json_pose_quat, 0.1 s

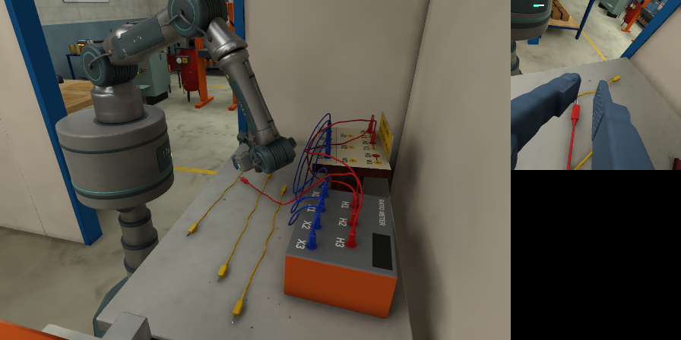R 449 -107 100, -34 85 -41, 86 45 22, 21. Base. Camera 503 -1032 532, -2 89 -46, 100 1 -2
{"arm": {"position": [0.449, -0.107, 0.100], "rotation": [0.407, -0.381, -0.749, -0.357], "gripper": 0.021}, "base": [0.000, 0.000, 0.000]}

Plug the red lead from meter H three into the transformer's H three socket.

{"arm": {"position": [0.449, -0.095, 0.065], "rotation": [0.446, -0.391, -0.721, -0.358]}}
